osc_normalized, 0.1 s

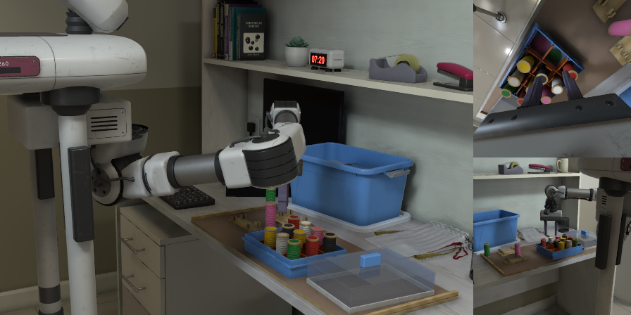R 658 -4 129, 0 -1 -100, 60 80 0, 41. Base. Camera -170 -1272 579, 47 86 -22, 88 -48 1

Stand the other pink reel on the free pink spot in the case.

[0.057, 0.133, 0.000, 0.000, 0.000, 0.000, 0.25, 0.000, 0.000, 0.000]
